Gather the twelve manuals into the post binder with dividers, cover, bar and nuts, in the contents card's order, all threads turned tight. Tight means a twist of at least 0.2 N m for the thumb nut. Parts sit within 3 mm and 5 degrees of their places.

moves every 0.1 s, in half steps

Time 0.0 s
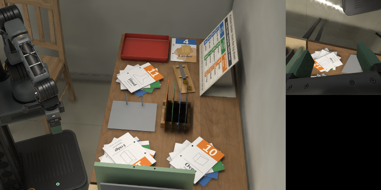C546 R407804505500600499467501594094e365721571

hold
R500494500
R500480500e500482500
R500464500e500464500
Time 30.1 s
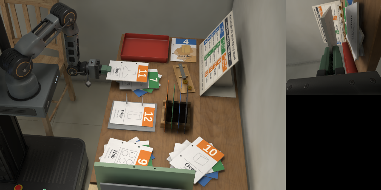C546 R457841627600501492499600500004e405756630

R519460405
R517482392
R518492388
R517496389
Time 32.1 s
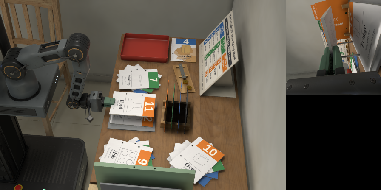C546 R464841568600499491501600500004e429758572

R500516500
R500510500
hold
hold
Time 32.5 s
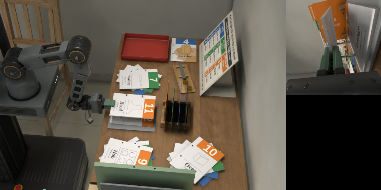C546 R464844568600499491501600500004e429761572

hold
R500508500500500500500
R500522500501500503500
R500538500500500504500
R500546500501500506500
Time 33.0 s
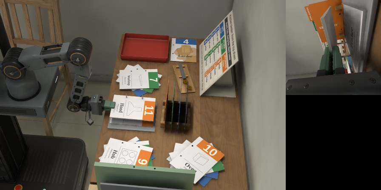C546 R464848568600501491499600500004e431765572

R500538500501500506500
R500524500500500504512
hold
R500498500
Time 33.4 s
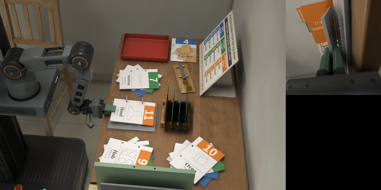C546 R464854568599505491495600500009e432769572

R500494500
hold
R493500500
R484500502
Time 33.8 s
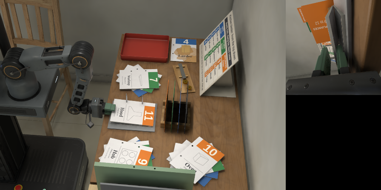C546 R464854568599504491496600500016e432768572

R475500503
R467500503
R473500502
R483498501500500500503
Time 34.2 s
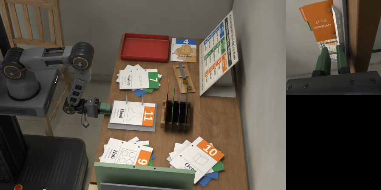C546 R458854569599504491495600500016e432770572

R492488497
R497476491500500500514
R500456478500506504500
R503438466501512513529
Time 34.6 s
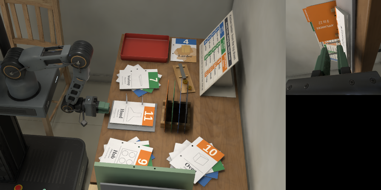C546 R457848566599506489494600500022e430764570

R514432449502522530500
R523438431506530547530
R536458418515536555500
R547480409525540554526
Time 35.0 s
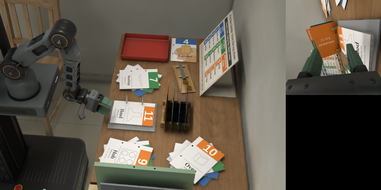C546 R462836553589535471466594509058e414734568

R557496408537538550500
R559500409546536546522
R560500418554532545500
R564502427560526539510
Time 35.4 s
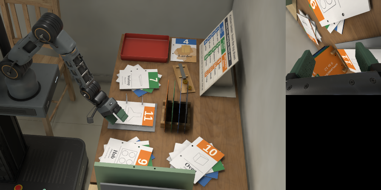C546 R474836533562572468444569547089e404726562

R554508447551516531500
R543510466541508522500
R539510484535502513500
R538508489532500509500
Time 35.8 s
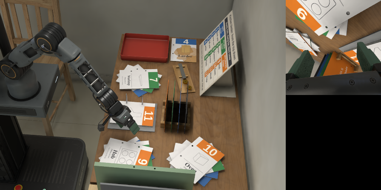C546 R485837525546588491440539570094e408732554

R542512487536498511500
R559516483547492512500
R570520483553488510500
R566518486544486505500
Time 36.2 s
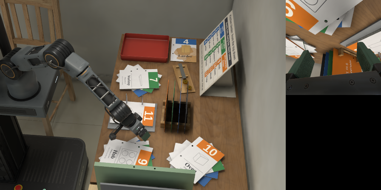C546 R497840521538590522434510575094e416748544

R553514489532486499500
R537508491518490495500
R522506492
R511502498
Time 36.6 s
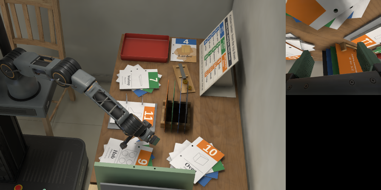C546 R505842519537585538429499570094e420764539

hold
hold
hold
B501500500
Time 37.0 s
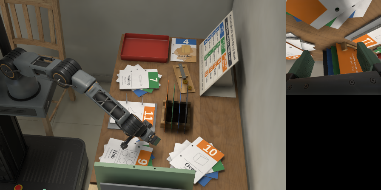C546 R506843519537585537429500571094e421764539

B508500500
B520500500
B533500500
B543500500
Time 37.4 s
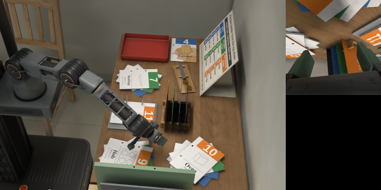C546 R515842518537585537429500571094e428764538

B552500501
B559500501
B564500501
B566500500
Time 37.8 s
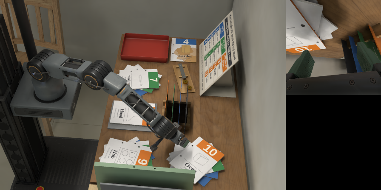C546 R541842516537585537429500571094e452764536

B566500500
B562500500
B556500500
B549500500
